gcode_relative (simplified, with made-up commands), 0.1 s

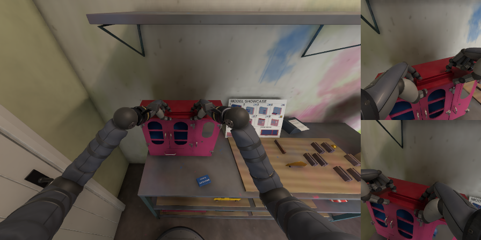R 569 -42 1203, 24 58 -78, 95 2 31, 14, tips 15 27 124, 15 66 125, 7 45 63, -10 43 56, -22 42 51. L 567 64 1200, 27 -57 -78, -95 -3 -31, 13, tips 14 -28 124, 15 -67 125, 6 -45 63, -10 -43 56, -22 -42 51. Base. Camera 135 2 1570, 73 2 -68, 3 -100 0

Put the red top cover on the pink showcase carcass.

T1 G91 G1 X0.9 Y0.7 Z-2.1 A0.0 B0.0 C0.0 S0.1
T2 G91 G1 X0.0 Y-0.2 Z-0.7 A0.0 B0.0 C0.0 S0.0
